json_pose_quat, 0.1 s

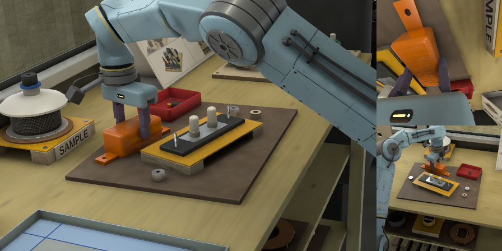R 683 -88 906, 1 0 -100, 97 -23 1, 51. Camera 96 807 1331, 42 -83 -38, -90 -43 -6
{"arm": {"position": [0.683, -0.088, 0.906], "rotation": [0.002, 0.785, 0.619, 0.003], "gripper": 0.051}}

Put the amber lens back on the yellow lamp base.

{"arm": {"position": [0.679, -0.089, 0.923], "gripper": 0.046}}
